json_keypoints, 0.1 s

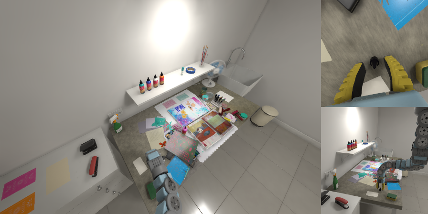R 366 302 25, 0 0 -100, -20 -98 0, 49. Base. Camera 267 64 1026, 40 54 -74, 81 -59 0
{"arm": {"points": [366.8, 302.2, 144.5, 373.3, 335.4, 24.4, 359.3, 268.1, 24.7]}, "base": [0.0, 0.0, 0.000]}

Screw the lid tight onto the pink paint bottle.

{"arm": {"points": [366.5, 300.8, 141.0, 373.5, 333.8, 20.9, 359.5, 267.3, 21.1]}}
